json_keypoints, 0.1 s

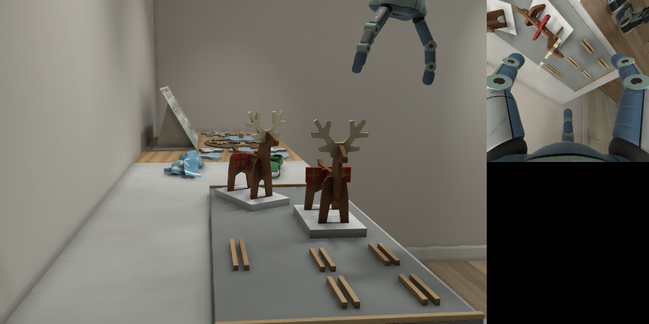R 334 -213 335, 22 2 -98, -25 97 -4, 140, tips 0 -78 147, 68 39 147, -68 39 147. Camera 612 585 322, -5 -98 -19, -100 5 0
{"arm": {"points": [307.8, -214.8, 452.5, 354.0, -290.6, 338.7, 314.1, -135.3, 332.2], "thumb": [0.0, -78.5, 146.7], "index": [67.5, 39.1, 146.6], "middle": [-67.6, 39.2, 146.7]}}

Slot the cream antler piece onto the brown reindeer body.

{"arm": {"points": [290.3, -204.1, 456.7, 335.5, -279.6, 342.3, 295.5, -124.4, 336.5], "thumb": [0.0, -77.7, 146.6], "index": [67.3, 39.3, 146.3], "middle": [-67.1, 38.7, 146.7]}}
